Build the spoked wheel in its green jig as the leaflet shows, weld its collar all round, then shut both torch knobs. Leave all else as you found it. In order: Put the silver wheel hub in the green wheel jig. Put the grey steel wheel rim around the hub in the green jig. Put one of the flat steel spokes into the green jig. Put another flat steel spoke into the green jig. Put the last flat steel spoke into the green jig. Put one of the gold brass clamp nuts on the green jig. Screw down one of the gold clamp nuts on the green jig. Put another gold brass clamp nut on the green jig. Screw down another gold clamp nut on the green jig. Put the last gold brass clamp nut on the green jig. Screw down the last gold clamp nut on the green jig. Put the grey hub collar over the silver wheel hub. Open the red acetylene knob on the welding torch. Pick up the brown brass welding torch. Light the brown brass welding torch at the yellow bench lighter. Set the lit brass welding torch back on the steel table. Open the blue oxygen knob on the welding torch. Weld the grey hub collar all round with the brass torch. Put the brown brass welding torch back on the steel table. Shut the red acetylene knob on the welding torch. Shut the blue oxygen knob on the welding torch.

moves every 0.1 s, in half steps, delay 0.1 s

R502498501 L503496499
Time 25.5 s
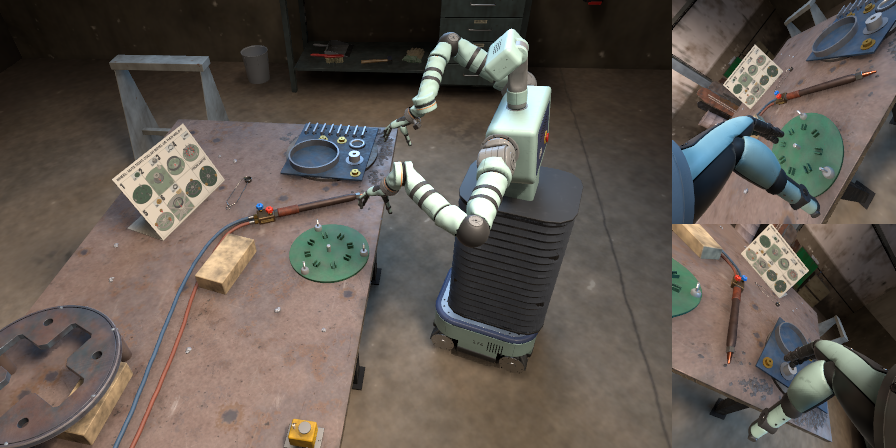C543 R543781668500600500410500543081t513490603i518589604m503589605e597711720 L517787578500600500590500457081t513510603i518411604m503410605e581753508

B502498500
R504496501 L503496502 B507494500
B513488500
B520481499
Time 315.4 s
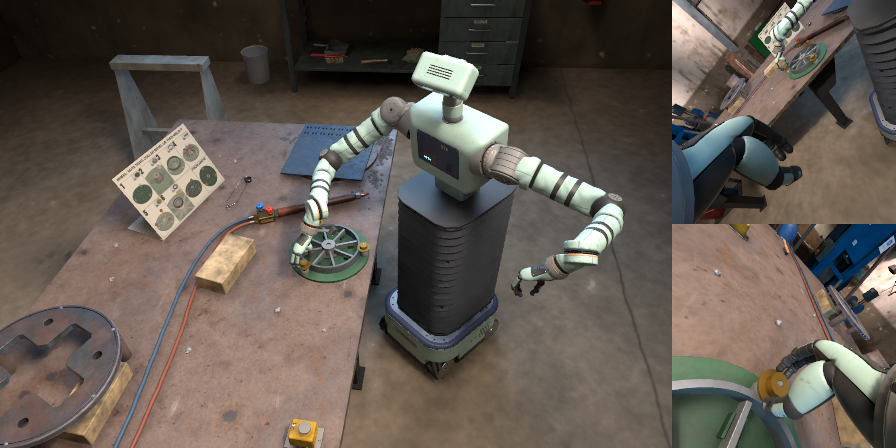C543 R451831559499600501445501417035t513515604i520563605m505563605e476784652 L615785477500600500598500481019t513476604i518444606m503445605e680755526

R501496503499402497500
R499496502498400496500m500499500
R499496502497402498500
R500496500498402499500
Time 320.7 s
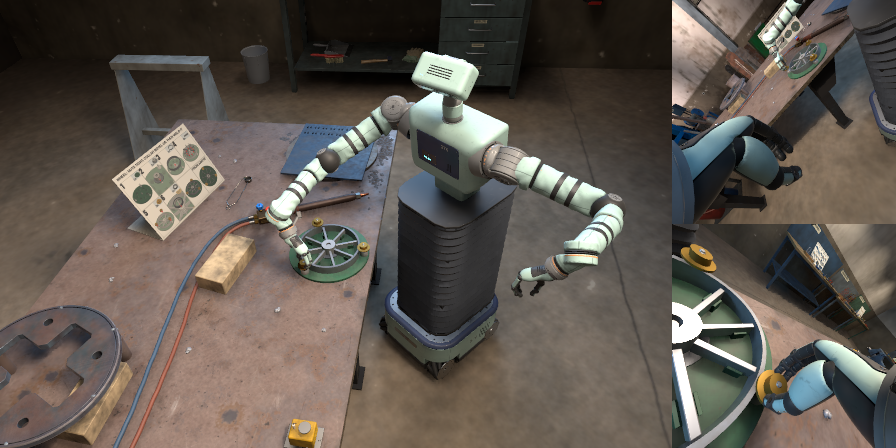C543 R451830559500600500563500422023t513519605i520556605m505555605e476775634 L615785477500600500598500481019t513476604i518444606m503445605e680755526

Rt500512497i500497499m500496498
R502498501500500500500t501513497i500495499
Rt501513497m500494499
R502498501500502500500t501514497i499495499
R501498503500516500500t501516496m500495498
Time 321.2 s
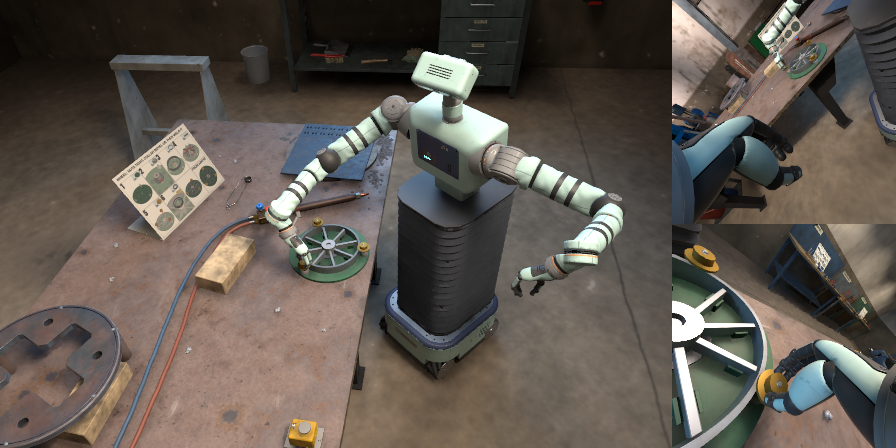C543 R451831559500600500563500422022t513521605i520556605m506555605e476775633 L615785477500600500598500481019t513476604i518444606m503445605e680755526

R501498503500534500500t501517496i499495499m499494498
R501498503500562500500t501518495i499494499
R501498503500586500500t502518495m499493498
R501498503499596502500t502519494i499493498m500492497
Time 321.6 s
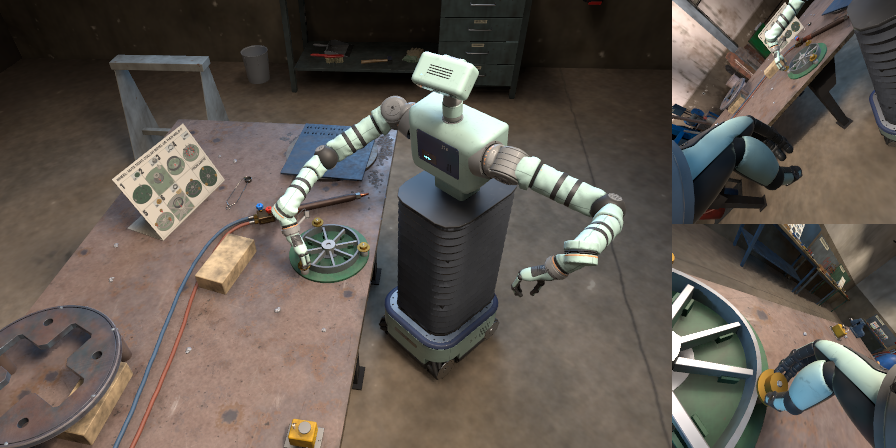C543 R451831559500600501522501403021t513522605i520555605m505556605e473777647 L615785477500600500598500481019t513476604i518444606m503445605e680755526

R499498502497598501500t502520494i499492498
R501500503498596499500m500491497
R501500503498596499500t502521493m500490496
R499498502500598500500t503522492i498491497
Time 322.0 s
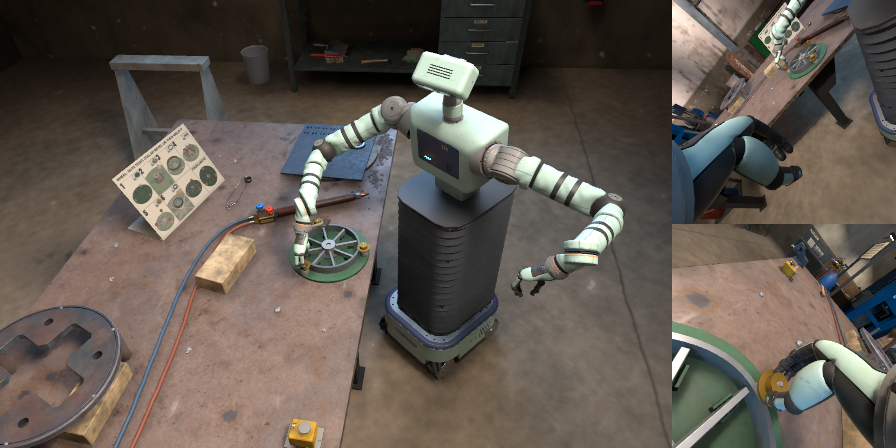C543 R452831559501600501451501413020t512522604i520555605m506556605e473778653 L615785477500600500598500481019t513476604i518444606m503445605e680755526

R499498502500600500500
R498498503499598502500t504524492i498490497m499488496
R498498503502598501500t504525491m499488495
R498498503502598501500
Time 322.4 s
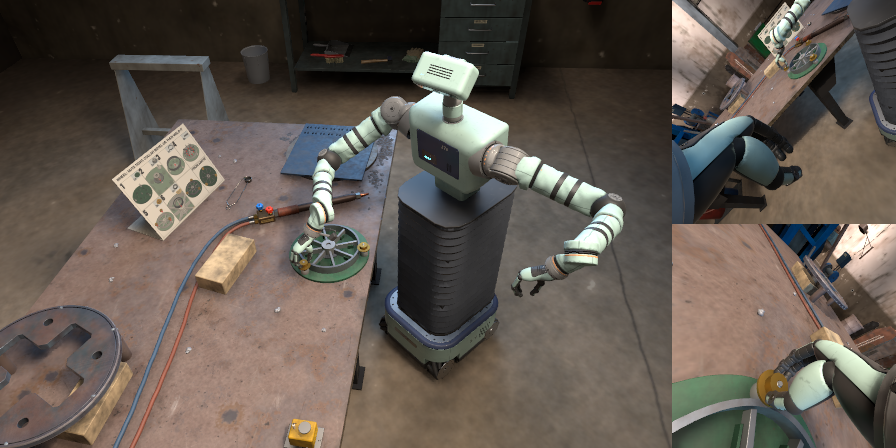C543 R451831559501600499404501470020t513522605i520555605m506555605e479785642 L615785477500600500598500481019t513476604i518444606m503445605e680755526

R499498504502598501500t503527490i498489497m499488495
R499498504503598499500t503528489i498489496m499487495
R499498504503598499500t502522492i499491497m499490496
R499498504503598499500t501508498i500497499m500497499e553466398
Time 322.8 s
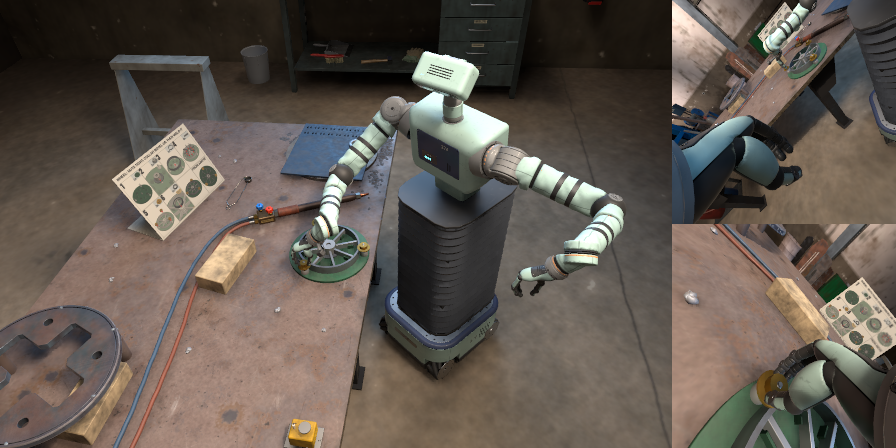C543 R451831559501600498410501544020t513522605i520554605m505555605e491788623 L615785477500600500598500481019t513476604i518444606m503445605e680755526

R501498506503590499500t501500500i500501500m501501500
R504498505504550501500t501499500i500503500m501502500
R504498505503502499500t501499500i500504500m500502500
R501498506500454500500t501498500i500503500m500502500
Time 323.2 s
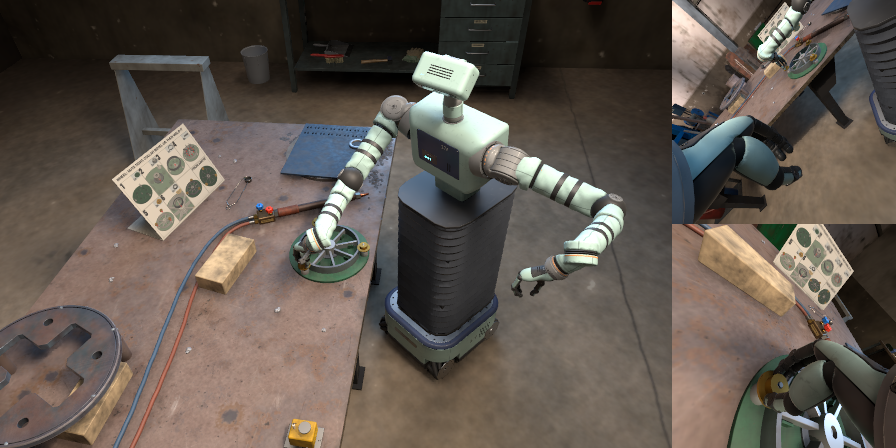C543 R451831559500600500433500574024t513520605i520556605m506557605e496781611 L615785477500600500598500481019t513476604i518444606m503445605e680755526

R501498506500418500500t500495500i500506501m500506500e459544581
R502498504500404500500t500495499
R502498504500402500500t499496499i500505500
R502498504501400498500t499499500e443486587
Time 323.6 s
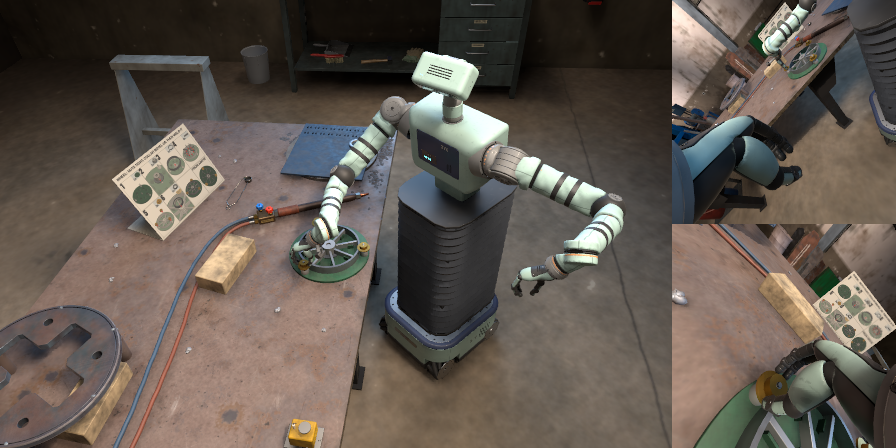C543 R451831560499600500401499516035t513515604i520562606m506562605e486788631 L615785477500600500598500481019t513476604i518444606m503445605e680755526

R502498501501400498500
R502498501499402497500
R501498503499402497500t500501500
R501498503498400499500
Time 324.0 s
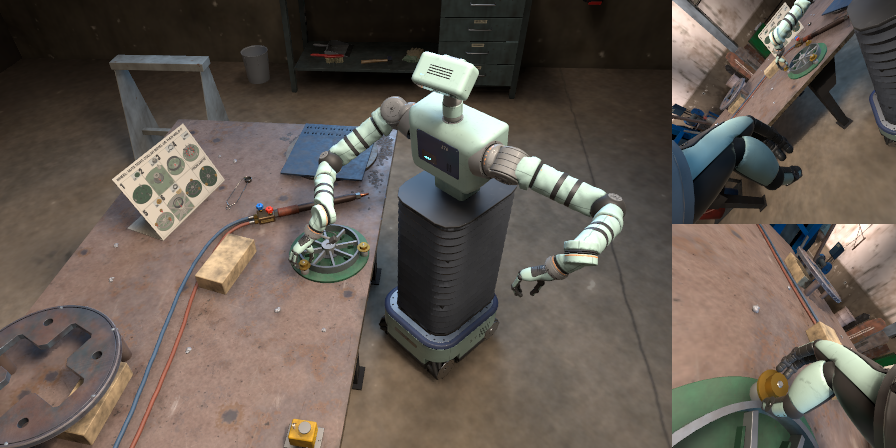C543 R451831559500600501417500444036t512515605i520563605m506563605e476783647 L615785477500600500598500481019t513476604i518444606m503445605e680755526

R501498503498400499500
R499496502499400497500
R499496502498402496500
R499494502497402498500
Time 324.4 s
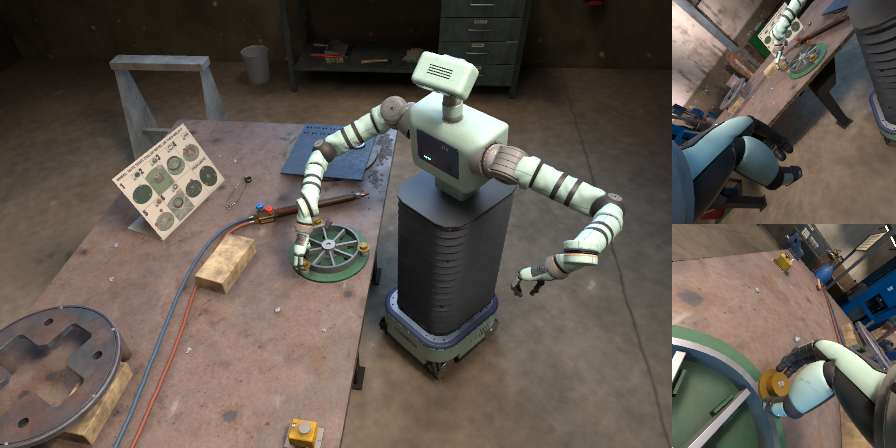C543 R452831559500600501479501402036t513515604i520563605m506564605e472776652 L615785477500600500598500481019t513476604i518444606m503445605e680755526

R498496503498402499500
R499496502498402499500
R500494500498408499500t500503500i500498500m500497500
R503494499498436499500t500508500i500492500m499500500
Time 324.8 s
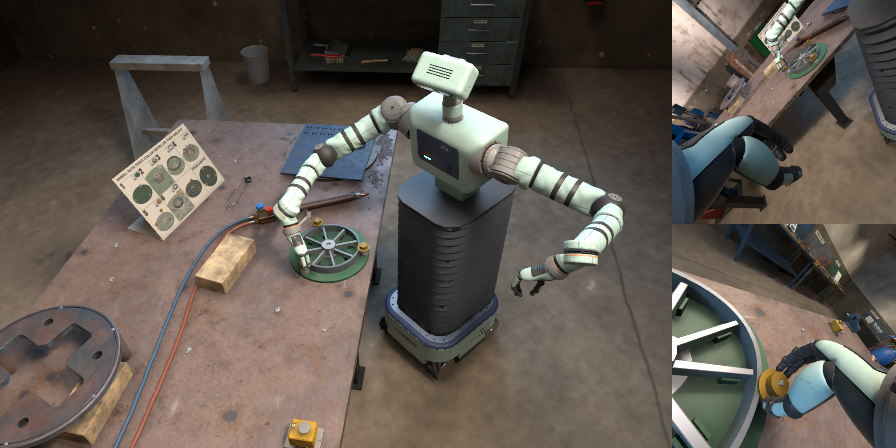C543 R451831559500600500550501414035t513515604i520563605m506564605e474775639 L615785477500600500598500481019t513476604i518444606m503445605e680755526

R503496502500468500500t500507500i500493501
R502496504500488500500t501509499i499497500m500496499
R501496503t502519494i499492498m500489497
Rt502523492i498490496m500487496
